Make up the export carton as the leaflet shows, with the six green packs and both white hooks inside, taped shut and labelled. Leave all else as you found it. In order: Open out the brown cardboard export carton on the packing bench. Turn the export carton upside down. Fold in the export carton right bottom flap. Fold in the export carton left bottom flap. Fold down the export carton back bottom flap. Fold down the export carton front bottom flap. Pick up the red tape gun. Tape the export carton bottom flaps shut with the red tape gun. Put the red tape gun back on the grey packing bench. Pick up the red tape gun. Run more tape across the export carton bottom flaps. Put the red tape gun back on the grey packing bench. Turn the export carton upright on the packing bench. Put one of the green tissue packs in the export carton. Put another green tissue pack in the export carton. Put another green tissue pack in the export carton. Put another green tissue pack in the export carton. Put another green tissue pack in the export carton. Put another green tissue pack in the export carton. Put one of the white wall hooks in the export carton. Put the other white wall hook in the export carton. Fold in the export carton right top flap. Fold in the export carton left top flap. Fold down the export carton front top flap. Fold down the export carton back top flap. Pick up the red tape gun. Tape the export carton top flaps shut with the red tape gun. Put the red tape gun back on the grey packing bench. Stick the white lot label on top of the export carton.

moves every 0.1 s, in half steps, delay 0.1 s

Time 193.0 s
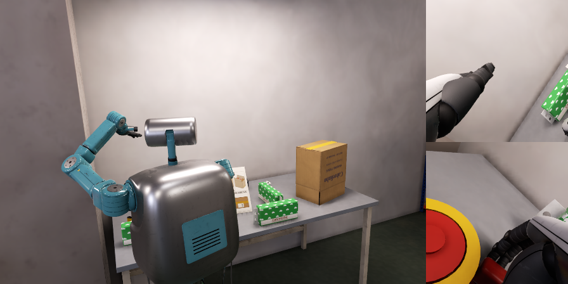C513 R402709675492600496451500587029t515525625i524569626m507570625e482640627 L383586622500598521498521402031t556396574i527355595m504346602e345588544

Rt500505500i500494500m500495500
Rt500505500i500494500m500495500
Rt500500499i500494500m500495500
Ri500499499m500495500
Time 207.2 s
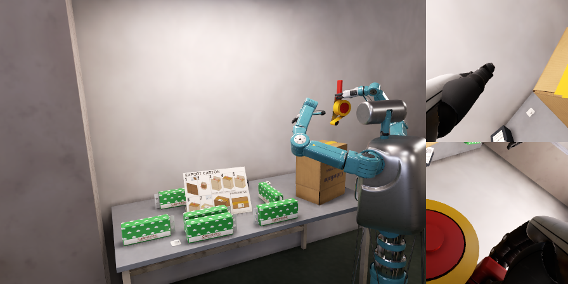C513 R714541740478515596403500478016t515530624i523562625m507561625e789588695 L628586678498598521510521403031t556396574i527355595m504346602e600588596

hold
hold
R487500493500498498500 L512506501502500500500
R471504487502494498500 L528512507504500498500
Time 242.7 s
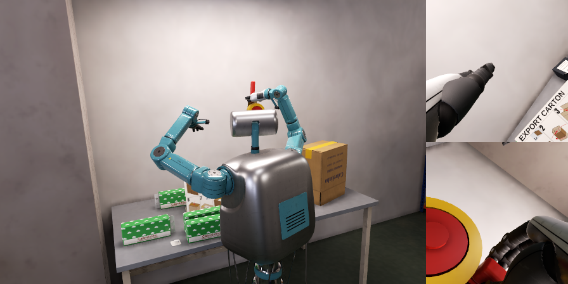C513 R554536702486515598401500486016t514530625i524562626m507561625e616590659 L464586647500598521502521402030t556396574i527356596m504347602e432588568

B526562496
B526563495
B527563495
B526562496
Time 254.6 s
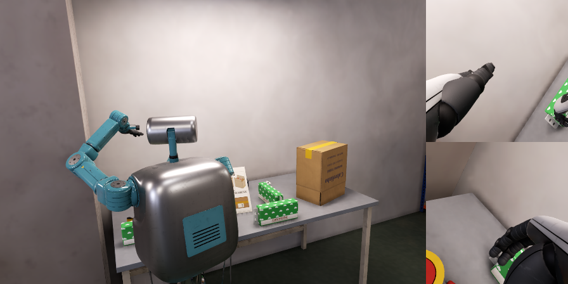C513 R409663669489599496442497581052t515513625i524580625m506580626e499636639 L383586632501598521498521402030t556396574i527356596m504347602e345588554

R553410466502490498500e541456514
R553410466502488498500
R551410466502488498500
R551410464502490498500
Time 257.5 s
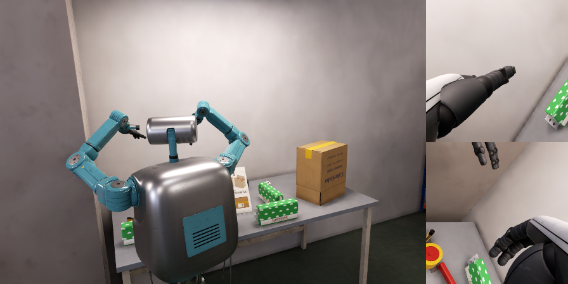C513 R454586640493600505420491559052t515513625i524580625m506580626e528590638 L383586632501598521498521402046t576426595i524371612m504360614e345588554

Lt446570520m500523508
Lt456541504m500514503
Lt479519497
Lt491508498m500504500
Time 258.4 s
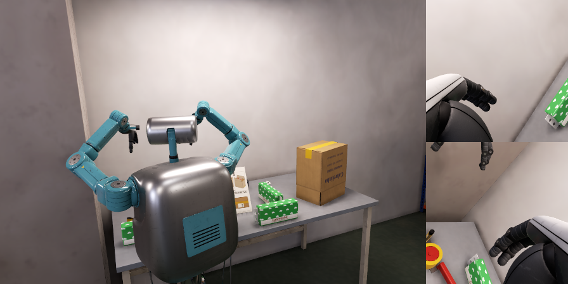C513 R454586640493600505420491559055t515512625i524583626m506581626e528590638 L383586632501598521498521402096t516512623i521394624m504394625e345588554

Rt500482498i498517498m498521499
Ri499510498
hold
hold
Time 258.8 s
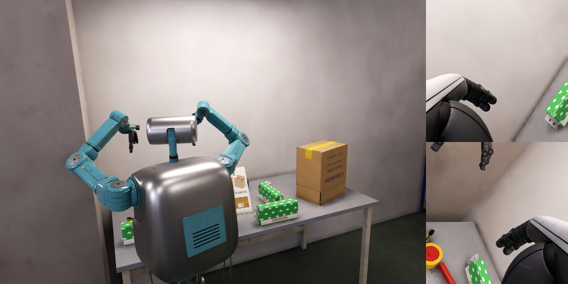C513 R454586640493600505420491559096t515490624i521604625m504605626e528590638 L383586632501598521498521402096t515512623i521394624m504394625e345588554

hold
B500499500
B499496500
B498493500
B496489500
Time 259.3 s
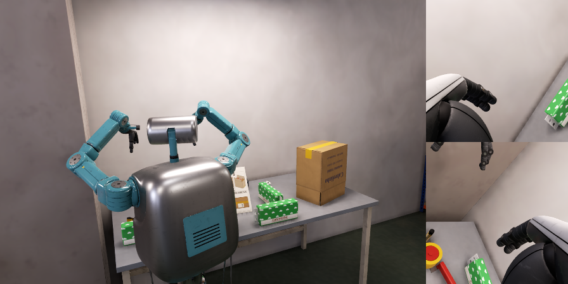C513 R455586640493600505420491559096t515489623i521605624m504606625e529590639 L384586632501598521498521402096t515512623i521394624m504394625e346588554

B495484500
B495480500
B494477500
B492474500
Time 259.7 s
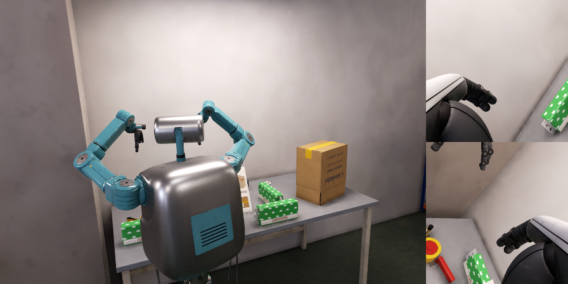C513 R463586643493600505420491559096t515489623i521605624m504606625e536590641 L392586635501598521498521402096t515512623i521394624m504394625e353588556

B491470500
R502500498 B490466500
B489463500
B488460500
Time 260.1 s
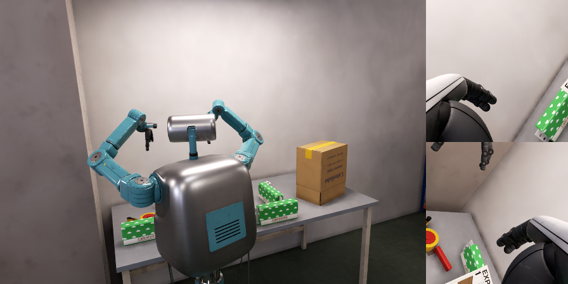C513 R477586647493600505420491559096t515489623i521605624m504606625e549590645 L406586639501598521498521402096t515512623i521394624m504394625e366588560

B488457500
B487453500
B486450501
B485448501
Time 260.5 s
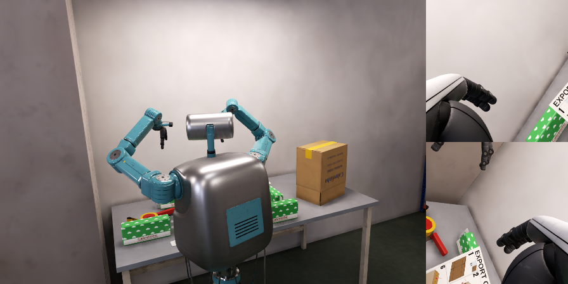C513 R496586653493600505420491559096t515489623i521605624m504606625e568590651 L425586645501598521498521402096t515512623i521394624m504394625e385588566

B484446500
B483443500
B483441500
B482439500
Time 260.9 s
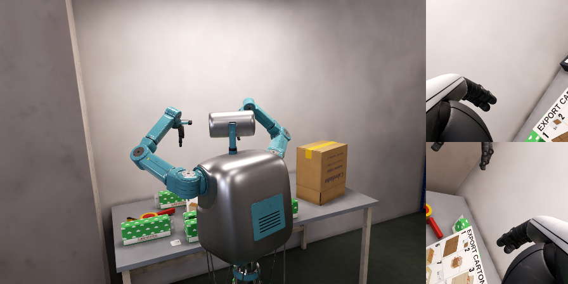C513 R521586661493600505420491559096t515489623i521605624m504606625e592590659 L450586653501598521498521402096t515512623i521394624m504394625e409588574

B482437500
B481435500
B481433500
B480432500
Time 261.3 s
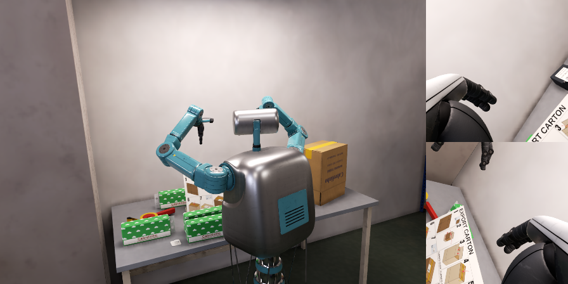C513 R549586670493600505420491559096t515489623i521605624m504606625e620590667 L478586662501598521498521402096t515512623i521394624m504394625e437588583

B480431500
B480431500
B480430501
B480429501
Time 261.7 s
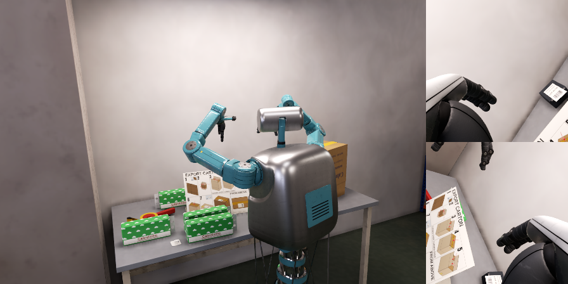C513 R580586680493600505420491559096t515488623i521605624m504606625e650590677 L509586672501598521498521402096t515512623i521394624m504394625e467588592

B479429500
B479429500
B480430500
B480430500
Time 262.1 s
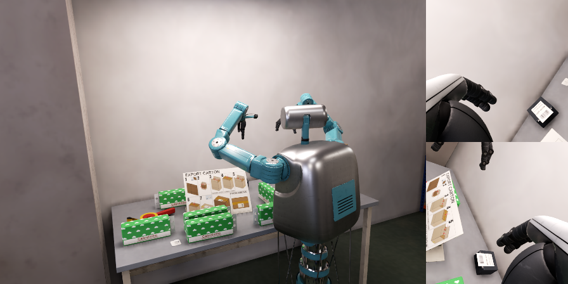C513 R612586690493600505420491559096t515488623i521605624m504606625e682590687 L541586682501598521499521402096t515512623i521394624m504394625e499588602

B480430500
B480431500
B480433500
B481434500
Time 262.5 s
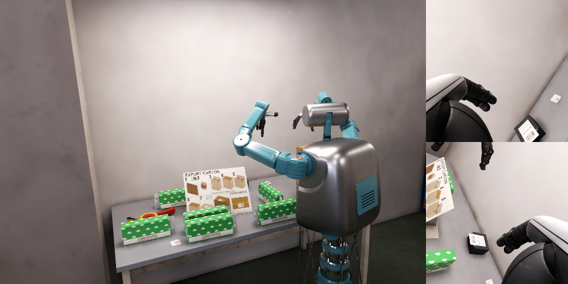C513 R643586700493600505420491559096t515488623i521605624m504606625e713590697 L572586692501598521498521402096t515512623i521394624m504394625e530588612

B481435501
B482437501
B482439500
B483441500
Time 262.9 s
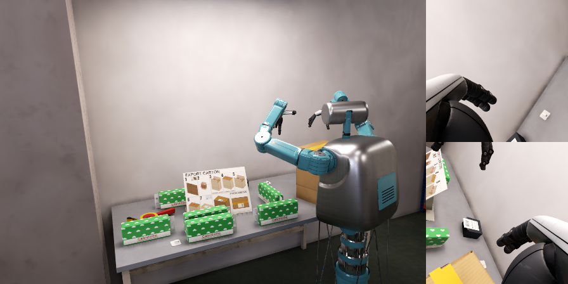C513 R671586709493600505420491559096t515488623i521605624m504606625e741590707 L600586701501598521499521402096t515512623i521394624m504394625e559588621

B484443500
B484445500
B485448500
B486451500
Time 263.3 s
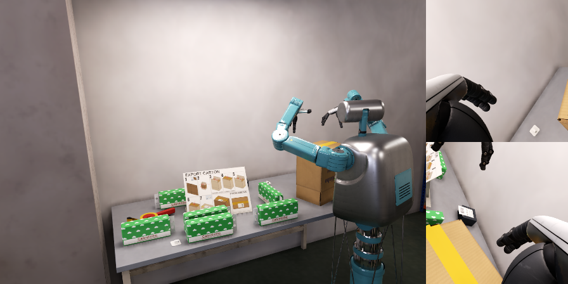C513 R696586717493600505420491559096t515488623i521605624m504606625e767590715 L625586709501598521499521402096t515512623i521394624m504394625e584588629

B487454500
B487457500
B488460500
B489463500
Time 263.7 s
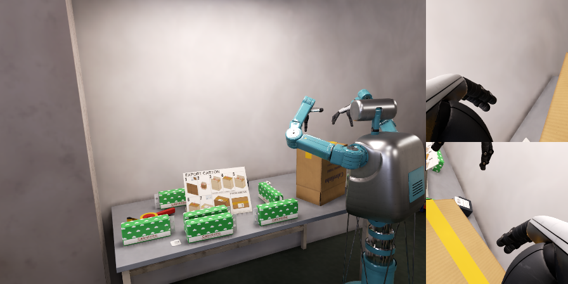C513 R716586724493600505420491559096t515488623i521605624m504606625e788590721 L645586715501598521499521402096t515512623i521394624m504394625e605588636

B491467500
B492470500
B492474500
B493477501
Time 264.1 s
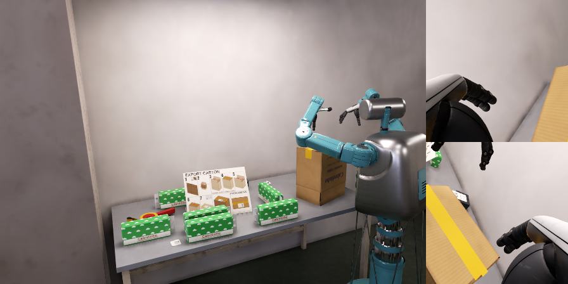C513 R730586728493600505420491559096t515488623i521605624m504606625e803590726 L659586720501598521499521402096t515512623i521394624m504394625e620588641

B495481500
B496485500
B497489500
B498493500
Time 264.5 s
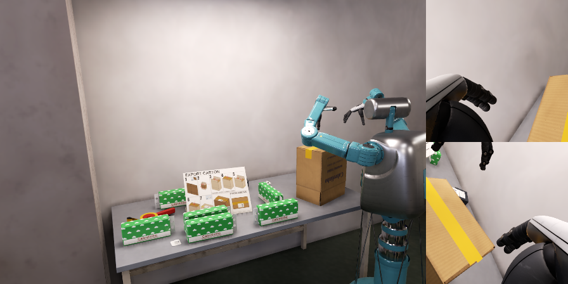C513 R738586731493600505419491559096t515488623i521605624m504606625e811590729 L667586723500598521499521402096t515512623i521394624m504394625e629588644

B499497500
hold
hold
hold
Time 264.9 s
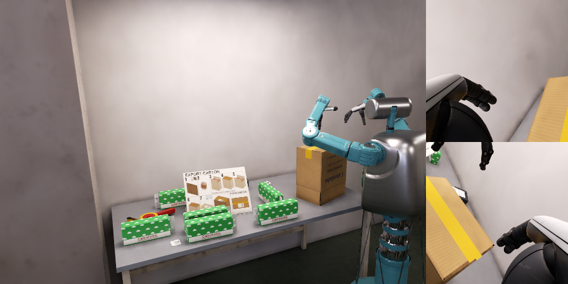C513 R739586731493600505419491559096t515488623i521605624m504606625e813590730 L668586723501598521499521402096t515512623i521394624m504394625e631588644

hold
R500502500e494506504 L500502500e502506506
R498514502e478528515 L498514502e507536520
R498528502e467548523 L498528502e511562532
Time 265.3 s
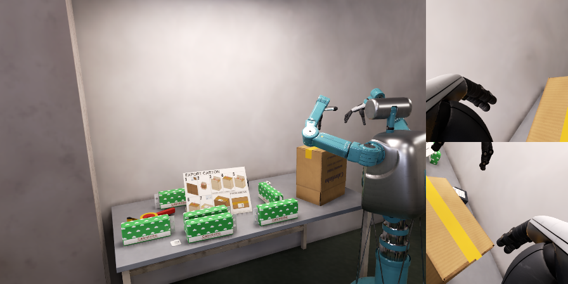C513 R739586731493600505419491559096t515488623i521605624m504606625e813590730 L668586723501598521499521402096t515512623i521394624m504394625e631588644

R498530502e465550523 L500532504e513568534
R502518500e471536519 L502518500e515550528
Re478518507 L502504496e515526522
hold
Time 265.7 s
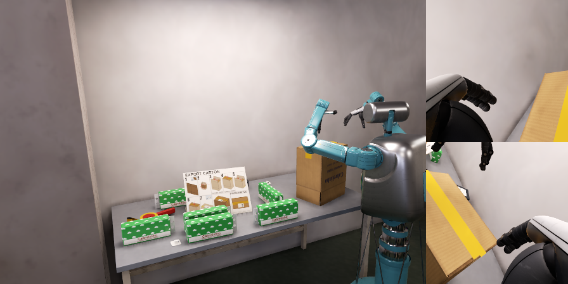C513 R739591731493600505419491559096t515488623i521605624m504606625e806600734 L668592723501598521499521402096t515512623i521394624m504394625e633601651

hold
hold
hold
R498506506498502504500t500504501i500492501m500495500 L494506494502496496500t500495501i500510502m500505500
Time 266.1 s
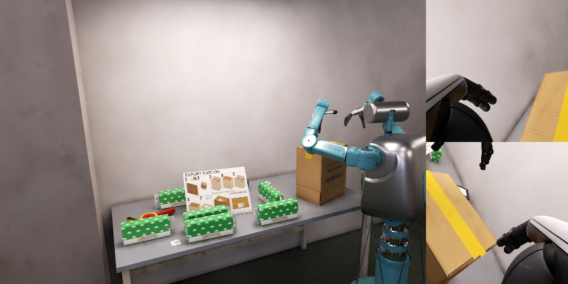C513 R739591731493600505419491559096t515488623i521605624m504606625e805600735 L668591723501598521499521402096t515512623i521394624m504394625e634602652

R496512514494504508500t500509501m500489500e526510493 L486512486504492492500t500490501m500511500
R495520526490506514500i500493500m500488500e544518487 L473522475505486484500t500492501i500508501m500512500
R493528536489510518500t500505500i500495500m500495500e548528484 L463528467507482478500t499494500i500505500m500505500
R489536542487512522500t500501500i500499500 L457534461507478476500i500501500
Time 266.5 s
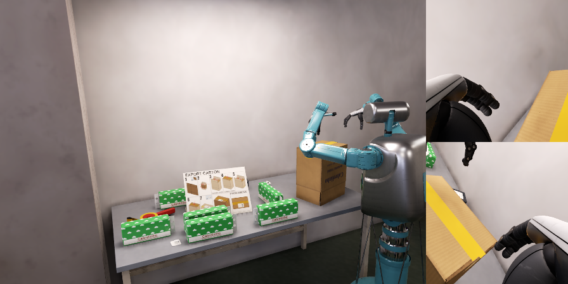C513 R738595735485599500422488562083t515497624i521596625m504595625e810602733 L664595719507597525508524403083t516503624i521404626m504405625e631607649

R487538542485512525500t500506501i500496501m500498500 L455536459509476474500t500490501i500505501m500502500
R489538544485512525500t500503500i500499500m500498500 L455538457509476474500t500498500i500501500m500501500
R489536544487512526500t500504500i500497500m500499500e535542481 L455538457509478474500t500494501i500505500m500503500
R489538544487512526500t500507500i500495500m500498500 L455538457507478474500t500502500i500498500m500501500
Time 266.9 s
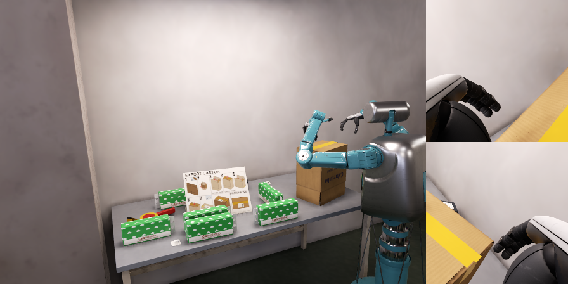C513 R735602744468594491431483570077t515501625i521593626m504593625e819611730 L655602710520592534530527409075t515497625i521408626m504406625e622620639

R489540544485512525500t500499500i500501500m499500500 L455540457507476474500t500503500i500498500
R491538544485512525500m499500500 L455538457509476474500t500504499
R491538544485512525500m500501500 L457538459509478474500
R489538540489510524500 L459538461511480476500
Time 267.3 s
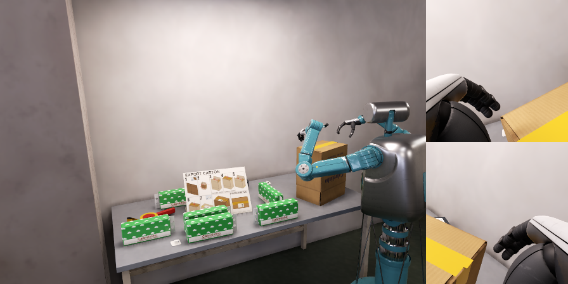C513 R732610753450585484441480578076t515502625i521593626m503593625e826617725 L646610701531584545550526418077t515499625i521407626m504407625e618633625

R489540536493508524500t500501500i500498500m501497500 L465540467513482482500t500498500m500503500
R493538524503506526500i500499500m500499500 L475538477518488491500t500496500i500503499m500504500
R496536514513502526500t500511501i500493501m500496500 L486536486524494501500
R498536506521498525500t500503500i500497500m500498500 L494536494528500511500i500503500
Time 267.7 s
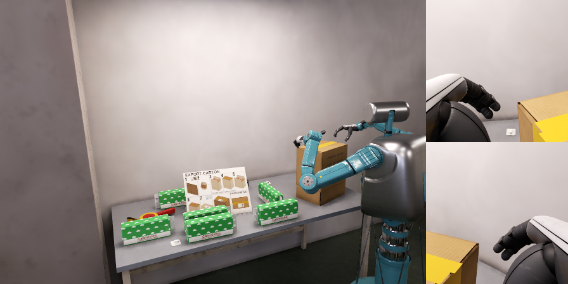C513 R729618760434574485449471581074t515502625i521592626m504592625e832620720 L640618696534573559562529427072t515497624i521409625m504410625e618646610

R498536502525498525500t500506500i500496500m500497500 L500538500531502515500
R498536500527498525500t500497499i500502499m500499500 L500538502531504517500
R498534496527494525500t500502500i500499500m500498500 L500536500533504517500
R498532496525494525500t500497500i500501500m500501500 L500534500531504517500
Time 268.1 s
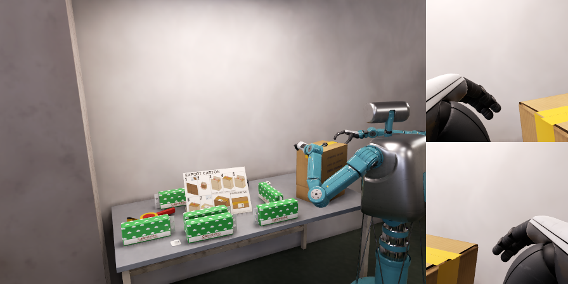C513 R728626761422562496455448573067t515507625i521589625m504589625e840615713 L639625696528562573556552435070t515496624i521411626m504411625e626660597

R500532502525498525500m500501500 L502534502529504515500
R500534504525498525500m500501500 L500534504531502515500
R498534502525498525500e490556502 L500536504533502517500
R496534500525496523500 L500536502531504517500
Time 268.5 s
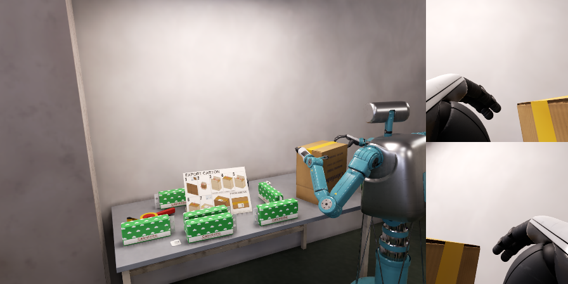C513 R728632761412547504465428560069t515505625i521589626m504589625e841617712 L639632697523547585547572448070t515496624i521411626m504411625e636669585

R498536500525496523500 L500534502531504515500
R498528500521496519500 L500526502524504511500
R498520500512498512500 L500518502516502509500
R498508500506500506500 L500510500510500506500
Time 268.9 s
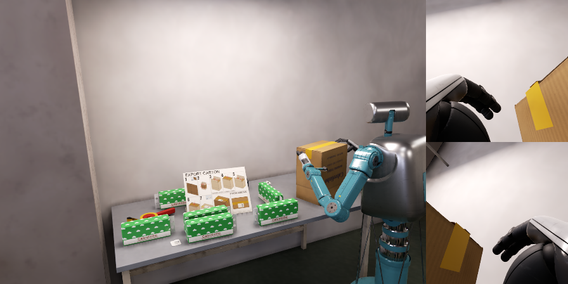C513 R727638762405531508476415546069t515505625i521589626m504589625e838630712 L639638697521532592537585462070t515496624i521411626m504411625e641671578

hold
R500500500
hold
R500502500
R498508498 L504508502
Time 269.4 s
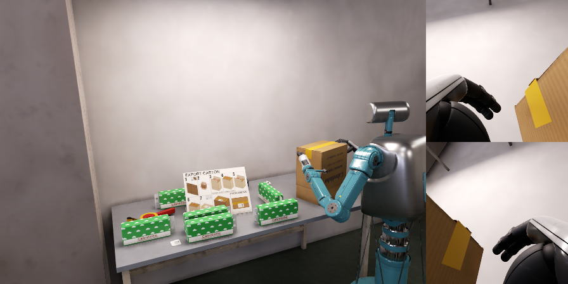C513 R727639762405530509477414545069t515505625i521589626m504589625e837632712 L639639697520529593536587465070t515496624i521411626m504411625e642671577

R494520494 L506520506
R488538488 L512538510500502500500
R483556481 L518554513
R479562477500502500500 L523562517498502500500
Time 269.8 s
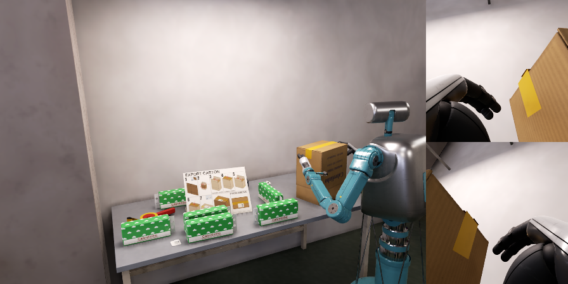C513 R725645760405530509477414545069t515505625i521589626m504589625e836635712 L641645699521529593535587465070t515496624i521411626m504411625e643672577

R477558477 L525558519
R477542481 L525544517500502500500
R477524483 L523526515
R481512485 L518510513
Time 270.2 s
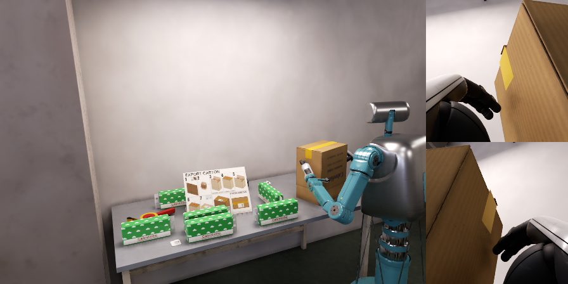C513 R720655755405529510478414545069t515505625i521589626m504589625e832645710 L646656703522529593535587464070t515496624i521411626m504411625e647675579

R484504487 L516502511
R488500490 L514500510
R488502490t503498500 L512502508
R488502492t505497500i502500500 L510502508t507502501i501500500
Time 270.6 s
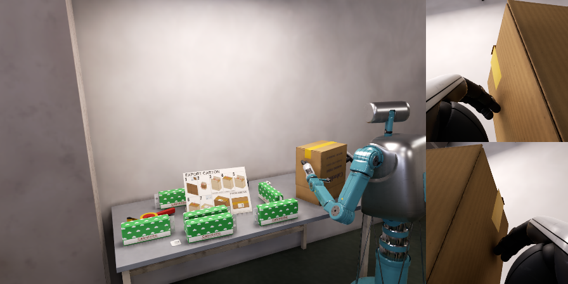C513 R718656753405530511478413545068t511506625i519589625m504589625e831648709 L648656704522530593534587464069t509494624i519410625m504411625e650677581

Rt507497500 Lt509502501i502501500
Rt508496500 Lt510503501
Rt509496500 Lt511503501i503501500
Rt510495500i503499500 Lt513503500
R490492494498500500500t511495500i504499500 L508494508500500496500t514503500i504501500
